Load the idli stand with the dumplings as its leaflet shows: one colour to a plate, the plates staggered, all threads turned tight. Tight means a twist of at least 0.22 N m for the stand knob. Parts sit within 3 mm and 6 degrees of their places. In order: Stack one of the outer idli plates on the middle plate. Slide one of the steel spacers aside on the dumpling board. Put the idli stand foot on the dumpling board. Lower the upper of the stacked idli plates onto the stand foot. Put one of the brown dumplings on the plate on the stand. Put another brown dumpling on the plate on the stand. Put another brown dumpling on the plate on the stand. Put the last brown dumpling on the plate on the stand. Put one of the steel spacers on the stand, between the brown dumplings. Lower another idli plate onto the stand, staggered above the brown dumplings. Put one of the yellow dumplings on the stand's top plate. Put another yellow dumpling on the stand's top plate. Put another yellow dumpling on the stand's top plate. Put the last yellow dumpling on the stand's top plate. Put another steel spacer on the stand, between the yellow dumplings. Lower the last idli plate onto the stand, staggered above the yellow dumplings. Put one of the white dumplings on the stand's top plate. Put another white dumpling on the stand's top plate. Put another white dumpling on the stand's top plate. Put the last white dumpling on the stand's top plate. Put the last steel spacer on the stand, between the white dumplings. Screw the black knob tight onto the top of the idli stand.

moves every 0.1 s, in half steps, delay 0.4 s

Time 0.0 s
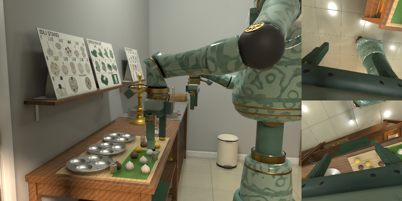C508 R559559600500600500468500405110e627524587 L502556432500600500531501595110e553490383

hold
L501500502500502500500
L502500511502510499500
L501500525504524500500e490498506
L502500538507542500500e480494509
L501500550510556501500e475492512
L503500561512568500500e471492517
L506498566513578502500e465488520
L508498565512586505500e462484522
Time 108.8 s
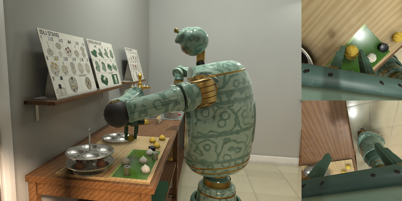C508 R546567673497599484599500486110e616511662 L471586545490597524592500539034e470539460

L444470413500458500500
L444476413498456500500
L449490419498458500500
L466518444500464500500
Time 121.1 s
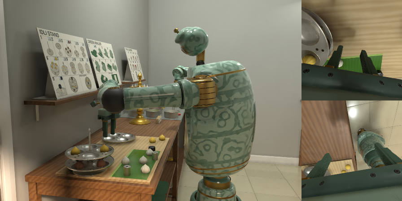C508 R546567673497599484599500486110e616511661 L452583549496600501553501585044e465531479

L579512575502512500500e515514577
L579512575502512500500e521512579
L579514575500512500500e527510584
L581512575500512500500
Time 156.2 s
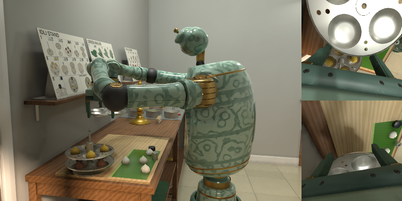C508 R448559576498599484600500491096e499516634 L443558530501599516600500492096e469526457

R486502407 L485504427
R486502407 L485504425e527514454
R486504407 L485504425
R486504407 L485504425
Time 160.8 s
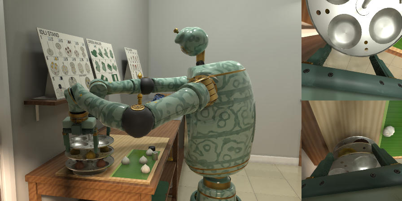C508 R438582529498599485600501492096e492527587 L433581483501599516600500493096e488540429

R505470514 L501470488
R507446514 L506446498500502500491
R525446541 L531438518502504500500
R543462569500502500500 L560446534502508500494
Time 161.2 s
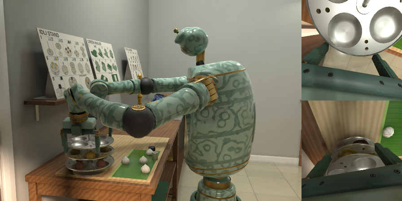C508 R439582531498599484600501493110e491528590 L433581481501599517600500493110e489539428

R554480591 L581464545502508500500
R556490595500502498500e516508619 L591482550502506498494
R558494594 L594496554504506498500
R558496592 L590502558504508498493
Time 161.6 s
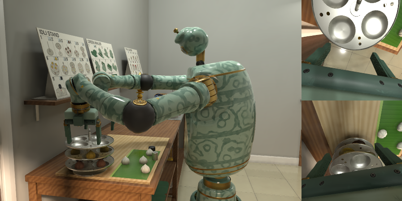C508 R442573537498599484600501493110e491523597 L437571483501598518600501491095e489536427

R558496594500502498500 L586510565504508498500
R558496594 L583516571502508498494
R556496595 L575524575502508498500
R556496595502502496500 L569530578504508498493e465532544
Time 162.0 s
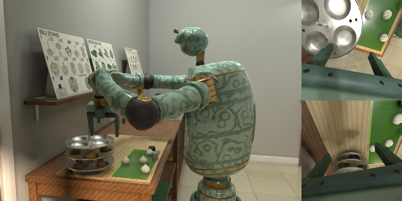C508 R455571558497599483600502492110e496524628 L458568495502598520599501486082e492533424

R558496594 L563536580504508498500
R558496594500502498500 L559538582504508498494
R556496595 L555540583504508498500
R556496595500502498500 L553540583504506500494
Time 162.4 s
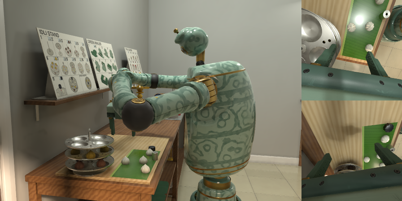C508 R466570578497599483599501490110e506524648 L473573510504598521598501480069e486537431

R558494594 L553540583502506500500
R558494594500502498500 L553540583502508500494e474548590
R558496594 L553542581504508500500
R556496595502502500500 L549544577504506500496
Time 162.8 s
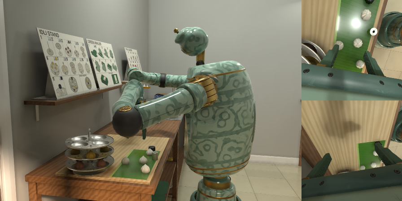C508 R478569598497599483599501489110e523524664 L485582528506597523597500475057e477545445

R556494595502502500500 L538548556502504500500
R556494595 L522548533502504500500
R551496585500502498500 L509532513
R545496571
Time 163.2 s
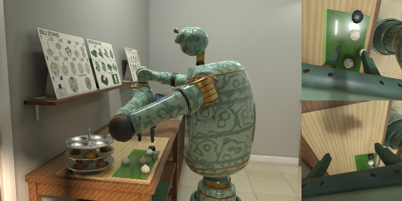C508 R490568618497599483599501487110e545524675 L496591545507597524596500470047e473554464

R527498544
hold
hold
R500500500
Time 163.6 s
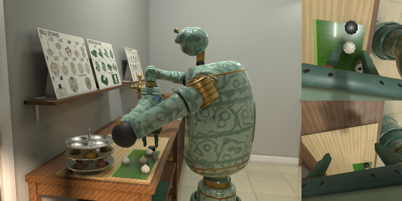C508 R500567635497598483599501486110e565523679 L499598549508597524595500469047e475560469

L500502500
L498518506
L495534508
L494540506e522536499
